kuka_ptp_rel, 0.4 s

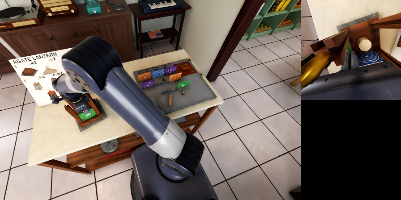R joints -41 51 74 0 55 -63, 451 345 114, 0 0 -100, 97 25 0, 4. Torso joints 535. Base. Camera 7 132 757, 52 -18 -84, -33 -94 0

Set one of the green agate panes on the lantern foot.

PTP_REL {A1 0.02, A2 0.11, A3 -0.12, A4 -0.04, A5 0.08, A6 0.01}
GRIP(17.4)
